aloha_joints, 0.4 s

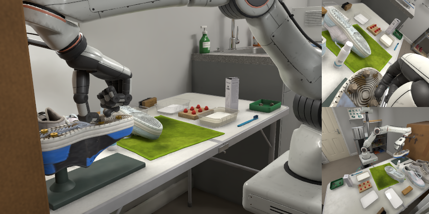R joints -57 34 65 -82 144 82, 446 404 857, 1 -4 -100, 10 -99 4, 9, tips 25 45 154, 25 89 157, 9 62 105, -14 57 93, -30 55 84. Torso joints 282. Base. Camera -164 844 1072, 66 -71 -24, -73 -68 -3
[-1.000, 0.602, 1.132, -1.437, 2.517, 1.425, 0.06, 0.025, 0.045, 0.154, 0.025, 0.089, 0.157, 0.009, 0.062, 0.105, -0.014, 0.057, 0.093, -0.030, 0.055, 0.084, 0.282, 0.000, 0.000, 0.000]

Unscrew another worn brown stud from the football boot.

[-0.999, 0.602, 1.131, -1.435, 2.519, 1.421, 0.02, 0.025, 0.049, 0.154, 0.026, 0.084, 0.157, 0.009, 0.062, 0.105, -0.014, 0.057, 0.093, -0.030, 0.056, 0.084, 0.282, 0.000, 0.000, 0.000]
